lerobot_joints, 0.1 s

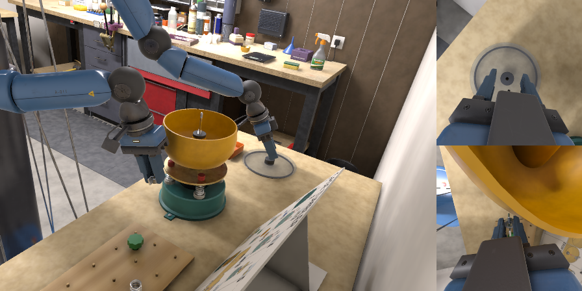R joints -32 10 91 0 -84 -70, 488 43 129, 24 15 -96, 94 20 27, 20. L joints 28 26 50 0 -46 -1, 614 502 56, 44 23 -87, 47 -88 0, 54. Torso joints 845. Camera 904 -464 572, -40 79 -47, 85 51 12
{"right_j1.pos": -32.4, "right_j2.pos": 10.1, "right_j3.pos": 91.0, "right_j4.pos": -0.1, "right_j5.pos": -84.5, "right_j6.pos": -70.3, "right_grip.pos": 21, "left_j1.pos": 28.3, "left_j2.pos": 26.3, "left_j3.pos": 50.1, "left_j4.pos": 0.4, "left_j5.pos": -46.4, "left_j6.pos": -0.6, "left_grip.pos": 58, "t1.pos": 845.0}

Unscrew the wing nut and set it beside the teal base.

{"right_j1.pos": -35.3, "right_j2.pos": 12.3, "right_j3.pos": 80.5, "right_j4.pos": -0.2, "right_j5.pos": -85.3, "right_j6.pos": -63.3, "right_grip.pos": 1, "left_j1.pos": 28.3, "left_j2.pos": 26.5, "left_j3.pos": 49.8, "left_j4.pos": 0.4, "left_j5.pos": -46.3, "left_j6.pos": -0.7, "left_grip.pos": 57, "t1.pos": 845.0}
